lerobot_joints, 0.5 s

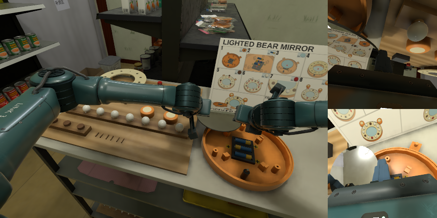R joints 110 30 -126 108 -133 53 104, 572 -121 78, 70 4 -71, -3 -100 -9, 0. L joints 83 27 -93 102 -140 74 85, 571 51 76, 69 -6 -72, 1 100 -8, 0. Torso joints 309. Base. Head 17 39. Camera 112 25 448, 74 23 -63, 30 -96 0
{"right_j1.pos": 110.2, "right_j2.pos": 30.0, "right_j3.pos": -126.2, "right_j4.pos": 107.7, "right_j5.pos": -133.0, "right_j6.pos": 53.5, "right_j7.pos": 103.7, "right_grip.pos": 0, "left_j1.pos": 83.5, "left_j2.pos": 26.5, "left_j3.pos": -92.7, "left_j4.pos": 101.9, "left_j5.pos": -139.8, "left_j6.pos": 73.5, "left_j7.pos": 85.4, "left_grip.pos": 0, "t1.pos": 309.2, "forward.pos": 0.0, "left.pos": 0.0, "turn_left.pos": 0.0, "pan.pos": 17.2, "tilt.pos": 39.1}

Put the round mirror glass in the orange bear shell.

{"right_j1.pos": 107.5, "right_j2.pos": 51.0, "right_j3.pos": -124.2, "right_j4.pos": 123.8, "right_j5.pos": -142.1, "right_j6.pos": 57.0, "right_j7.pos": 98.1, "right_grip.pos": 0, "left_j1.pos": 82.5, "left_j2.pos": 13.9, "left_j3.pos": -94.1, "left_j4.pos": 104.5, "left_j5.pos": -142.6, "left_j6.pos": 83.7, "left_j7.pos": 96.5, "left_grip.pos": 3, "t1.pos": 311.5, "forward.pos": 0.1, "left.pos": 0.0, "turn_left.pos": 0.0, "pan.pos": 17.2, "tilt.pos": 39.1}
